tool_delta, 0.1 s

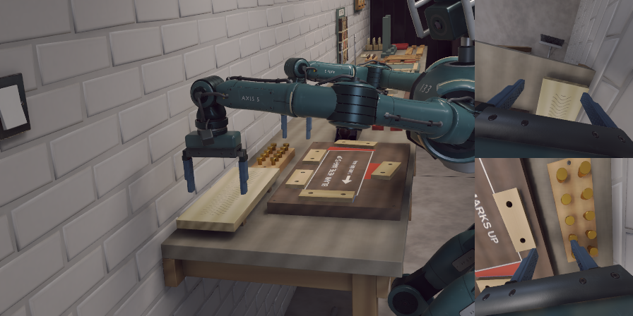R 158 433 1802, -5 100 -5, -95 -3 31, 64. L -70 396 1211, 1 100 1, -95 0 30, 110. Base. Camera 523, -2 27 96, 100 6 0

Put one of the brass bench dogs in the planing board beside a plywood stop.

R469535501503503500500 L500500500 B500500500
